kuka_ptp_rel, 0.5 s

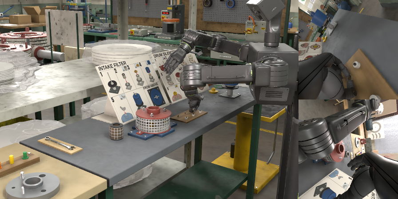R joints 95 59 -79 125 82 -57 -21, 491 -126 232, 53 -8 -84, 16 99 0, 72, tips 13 -3 104, 18 82 105, 4 81 105, -11 82 102, -23 82 89. L joints 87 1 -109 91 98 -33 -36, 376 -188 7, 18 -9 -98, 46 89 0, 4, tips 14 -27 90, 15 -49 91, 5 -37 57, -8 -34 51, -18 -33 46. Torso joints 644. Base. Camera 388 1690 614, 11 -95 -28, -99 -12 1

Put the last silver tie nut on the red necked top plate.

R: PTP_REL {A1 0.92, A2 -0.29, A3 0.56, A4 -0.51, A5 1.26, A6 -0.86, A7 -0.29}
R: GRIP(72.2)
L: PTP_REL {A1 4.16, A2 0.55, A3 0.66, A4 2.05, A5 3.38, A6 -0.51, A7 0.49}
L: GRIP(0.3)
L: SET_index({index_x 0.9, index_y 1.2, index_z -0.3})
L: SET_ring({ring_x -1.0, ring_y -0.9, ring_z -0.5})
SET_torso({t1 -8.3})
